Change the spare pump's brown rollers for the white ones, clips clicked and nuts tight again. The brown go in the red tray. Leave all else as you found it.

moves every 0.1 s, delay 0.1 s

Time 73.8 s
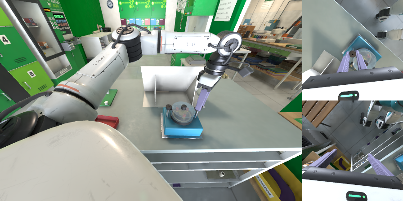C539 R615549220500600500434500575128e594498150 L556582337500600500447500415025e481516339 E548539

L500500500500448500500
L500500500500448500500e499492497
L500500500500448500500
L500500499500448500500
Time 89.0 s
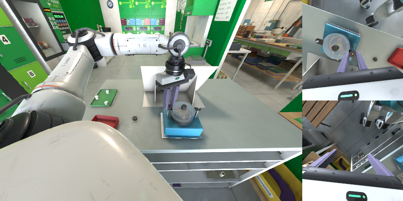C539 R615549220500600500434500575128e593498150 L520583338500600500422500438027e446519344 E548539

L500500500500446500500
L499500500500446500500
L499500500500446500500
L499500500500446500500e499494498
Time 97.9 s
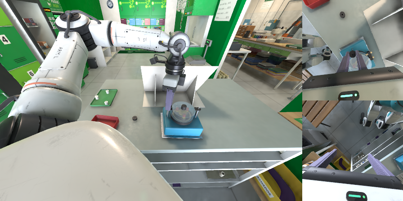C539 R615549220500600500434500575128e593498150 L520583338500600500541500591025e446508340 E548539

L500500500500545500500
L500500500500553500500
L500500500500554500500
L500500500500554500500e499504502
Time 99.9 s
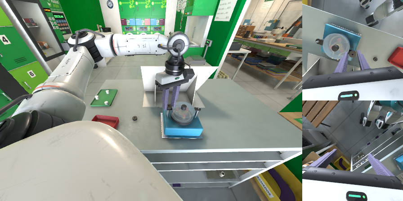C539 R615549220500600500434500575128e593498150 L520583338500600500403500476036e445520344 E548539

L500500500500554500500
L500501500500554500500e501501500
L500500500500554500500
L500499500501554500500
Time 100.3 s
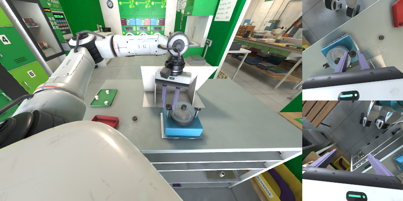C539 R615549220500600500434500575128e593498150 L520583338500600500417501555036e445521345 E548539

L500500500501554500500
L500501500500554501500e501502501
L500500500500549500481
L500499500500528500500
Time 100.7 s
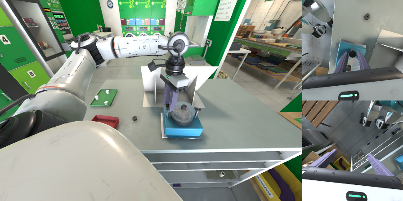C539 R615550220500600500434500575128e593498150 L520583338500600500481500598036e446523345 E548539

L500500500500502500500
L500500500500475500500
L500500500500455500500
L500500500500447500500e500493498
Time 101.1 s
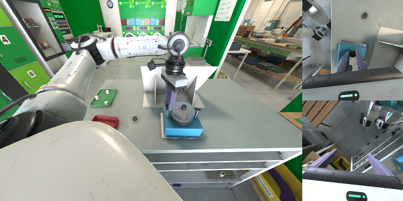C539 R615550220500600500434500575128e593498150 L520583338500600500453500588025e446523345 E548539

L500500500500446500500
L500500500500446500500
L500500500500446500500
L500500500500446500500
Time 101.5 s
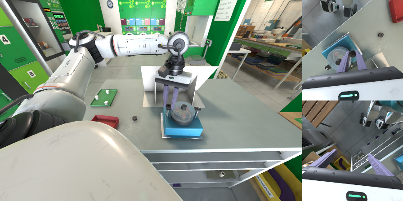C539 R615549220500600500434500575128e593498150 L520582338500600500403500526025e446521344 E548539

L500500500500446500500e500495499
L500500500500446500500
L500500500500446500500
L500500500500446500500e499494498
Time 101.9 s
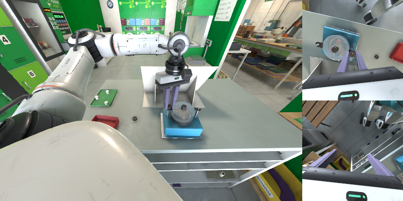C539 R615550220500600500434500575128e593498150 L520583338500600500416500446025e446520344 E548539

L500500500500446500500
L500500500500446500500
L500500500500446500500e499495499
L500500500500446500500
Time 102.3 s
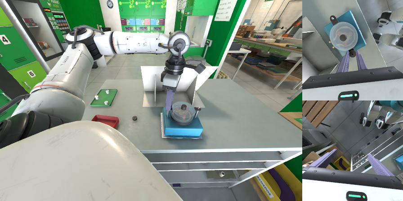C539 R615549220500600500434500575128e593498150 L520582338500600500482500402025e446517343 E548539

L500500500500446500500
L500500500500446499500e499495498
L500500500500446499500
L500500500500446500500
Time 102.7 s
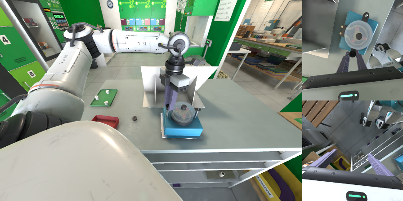C539 R615550220500600500434500575128e594498150 L520583338500600500560500420025e445515343 E548539

L500500500500446500500e500494498
L500500500500446500500
L500500500500446500500
L500500500500446500500e500493497
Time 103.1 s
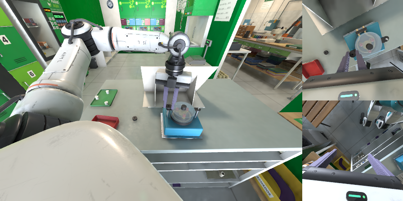C539 R615550220500600500434500575128e593498150 L520583338500600500599500490025e445513342 E548539

L500500500500446500500
L500500500500446500500
L500501500500446500500
L500501500500446500500e500492497
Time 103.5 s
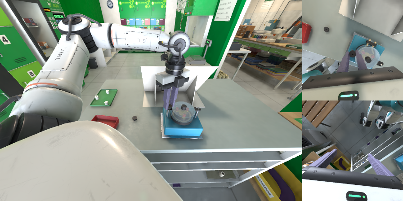C539 R615549220500600500434500575128e593498150 L520582338500600500575500566025e446510341 E548539

L500500500500449500500
L500501500500469500500
L500501500500490500500
L500501500500498500500
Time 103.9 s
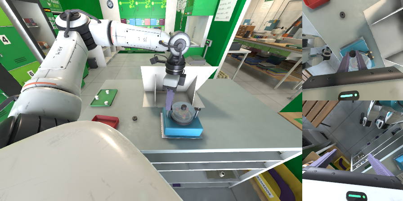C539 R615549220500600500434500575128e594498150 L520582338500600500535500593025e446508340 E548539

hold
hold
L500501500500504500511
L500501500500510500500
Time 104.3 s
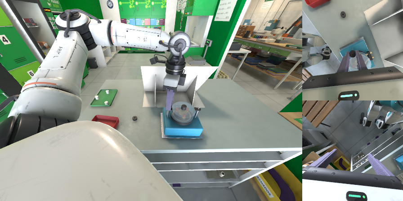C539 R615550220500600500434500575128e594498150 L520582338500600500537500593025e446508340 E548539

L500501500500527500500
L500501500500545500500e498505502
L500500500500553500500
L500499500500554500500
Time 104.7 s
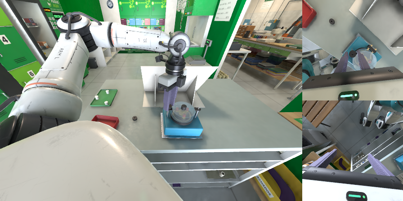C539 R615549220500600500434500575128e593498150 L520582338500600500582500557036e446510341 E548539

L500500500500554500500e499505502
L500500500500554500500
L500500500500554500500
L500500500500554500500
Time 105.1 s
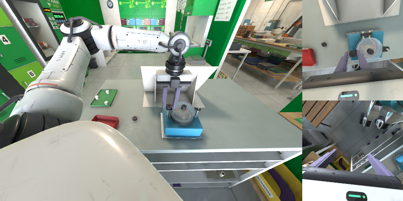C539 R615549220500600500434500575128e593498150 L520582338500600500598500479036e445513342 E548539

L500500500500554500500e499504501
L500500500500554500500
L500500500500554500500
L500500500500554500500e500505502
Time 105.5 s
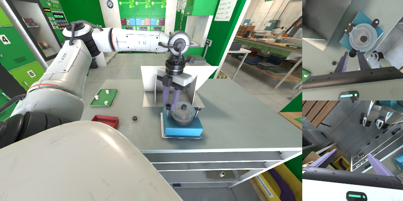C539 R615549220500600500434500575128e593498150 L520582338500600500551500414036e445515343 E548539

L500500500500554500500
L500500500500554500500
L500501500500554500500e500503501
L500500500500554500500
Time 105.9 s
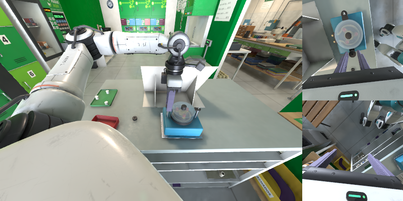C539 R615550220500600500434500575128e593498150 L520583338500600500471500404036e445518344 E548539

L500500500500554500500
L500500500500554500500
L500500500500554500500e501501500
L500500500500554501500
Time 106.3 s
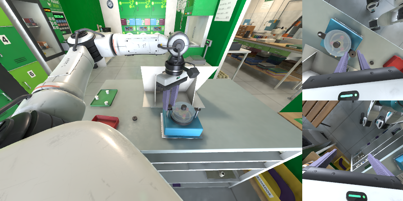C539 R615550220500600500434500575128e594498150 L520583338500600500410500457036e445519344 E548539

L500499500500554500500
L500500500500554500500
L500501500500554500500e501503501
L500500500500553500500
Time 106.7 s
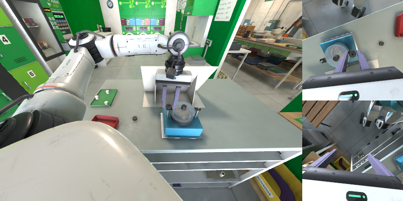C539 R615549220500600500434500575128e594498150 L520583338500600500407500537036e446521345 E548539

L500500500500553500500
L500500500501554500500e501501500
L500500500501554500500
L500500500500550500481
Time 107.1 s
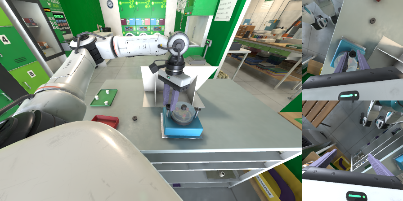C539 R615549220500600500434500575128e593498150 L520582338500600500464500593036e446522345 E548539

L500500500500528501500
L500500500500502500500
L500500500500475500500
L500500500500455500500e499496499
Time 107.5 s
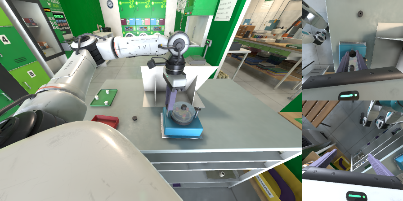C539 R615549220500600500434500575128e593498150 L520582338500600500471500596026e446523345 E548539

L500500500500447500500
L500500500500446500500
L500500500500446500500e499495499
L500500500500446500500
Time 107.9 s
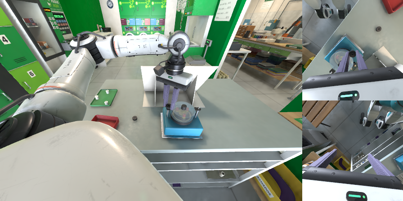C539 R615549220500600500434500575128e593498150 L520582338500600500411500545026e446521345 E548539

L500500500500446500500
L500500500500446500500e499496499
L500500499500446500500
L500500499500446500500
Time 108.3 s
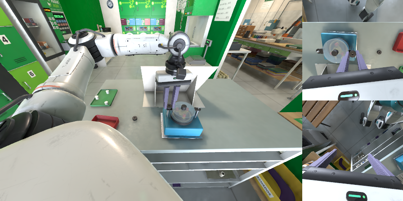C539 R615550220500600500434500575128e593498150 L520582338500600500406500465026e446519344 E548539

L500500500500446499500e499495498
L500500500500446499500
L500500500500446500500
L500500500500446500500e499495499
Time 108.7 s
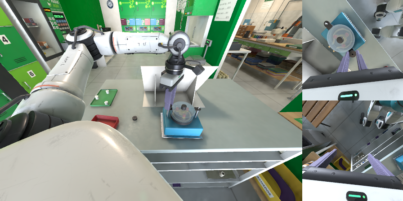C539 R615549220500600500434500575128e593498150 L520582338500600500462500407026e446518344 E548539

L500500500500446499500
L500500500500446500500
L500500500500446500500e500494498
L500500500500446500500
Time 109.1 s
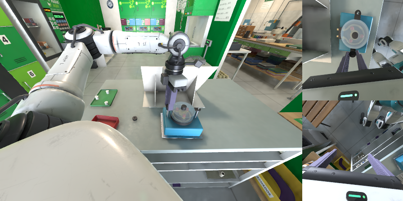C539 R615550220500600500434500575128e594498150 L520582338500600500543500409026e445516343 E548539

L500500500500446500500
L500500500500446500500e500494498
L500500500500446500500
L500500500500446500500
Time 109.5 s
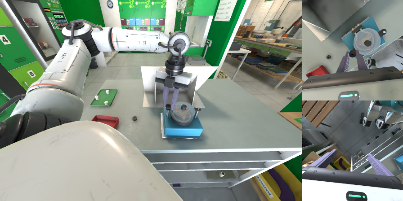C539 R615550220500600500434500575128e593498150 L520582338500600500595500470026e445513342 E548539

L500500500500446500500e500493497
L500500500500446500500
L500500500500446500500
L500500500500446500500
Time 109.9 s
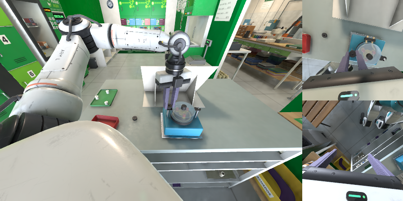C539 R615549220500600500434500575128e593498150 L520582338500600500587500550026e445511341 E548539

L500500500500446500500e500492497
L500500500500450500510
L500500500500472500500
L500500500500498500500
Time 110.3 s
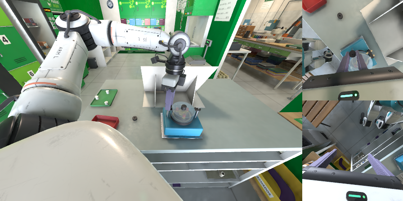C539 R615550220500600500434500575128e593498150 L520582338500600500538500592036e446508340 E548539

L500500500500523500500
L500500500500541500500
L500500500500548500500e499505502
L500500500500549500500
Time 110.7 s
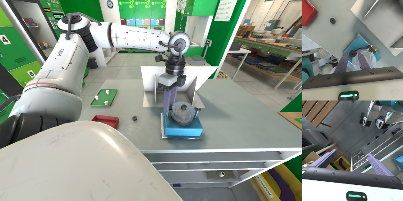C539 R615550220500600500434500575128e593498150 L520582338500600500579500561036e446510341 E548539

L500500500500549500500
L500500500500549500500
L500500501500549500500e499503501
L500500500500549500500
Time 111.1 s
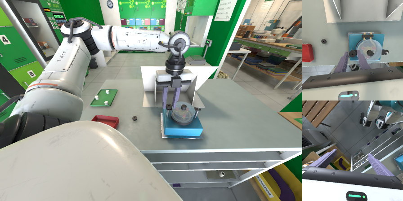C539 R615549220500600500434500575128e594498150 L520582338500600500600500491036e446513342 E548539

L500500500500549500500
L500500500500549500500
L500500500500549500500e499503501
L500500500500549500500
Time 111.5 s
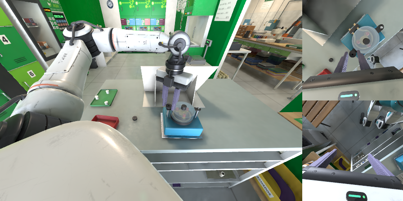C539 R615549220500600500434500575128e593498150 L520582338500600500567500425036e446515343 E548539

L500500500500549500500
L500501500500549500500
L500500500500549500500e499503501
L500500500500546500500
